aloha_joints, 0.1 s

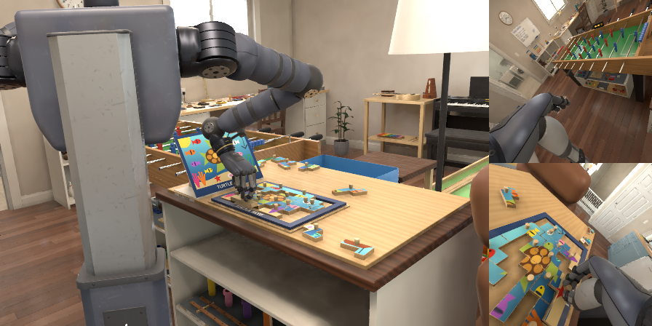R joints 63 57 -104 118 -103 99 31, 279 -310 59, -1 -1 -100, -80 -60 1, 5, tips 15 37 124, 24 56 126, 6 58 125, -10 41 63, -21 39 57. L joints 77 50 -53 115 61 -97 52, 540 219 387, 0 0 -100, -100 0 0, 96, tips 15 12 123, 21 -106 124, 4 -106 125, -13 -107 122, -28 -104 102. Torso joints 819. Base. Camera -908 -139 473, 96 -14 -25, -16 -99 -5
[1.336, 0.875, -0.929, 2.000, 1.057, -1.692, 0.915, 1.00, 0.015, 0.012, 0.123, 0.021, -0.106, 0.124, 0.004, -0.106, 0.125, -0.013, -0.107, 0.122, -0.028, -0.104, 0.102, 1.100, 0.994, -1.813, 2.060, -1.793, 1.727, 0.534, 0.05, 0.015, 0.037, 0.124, 0.024, 0.056, 0.126, 0.006, 0.058, 0.125, -0.010, 0.041, 0.063, -0.021, 0.039, 0.057, 0.819, 0.000, 0.000, 0.000]

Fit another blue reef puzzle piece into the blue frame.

[1.337, 0.874, -0.929, 1.999, 1.057, -1.693, 0.915, 1.00, 0.015, 0.012, 0.123, 0.021, -0.106, 0.124, 0.004, -0.106, 0.125, -0.013, -0.107, 0.122, -0.028, -0.104, 0.102, 1.117, 0.984, -1.846, 2.048, -1.792, 1.705, 0.534, 0.00, 0.015, 0.040, 0.124, 0.023, 0.054, 0.125, 0.006, 0.057, 0.124, -0.010, 0.041, 0.063, -0.021, 0.039, 0.057, 0.818, 0.000, 0.000, 0.000]
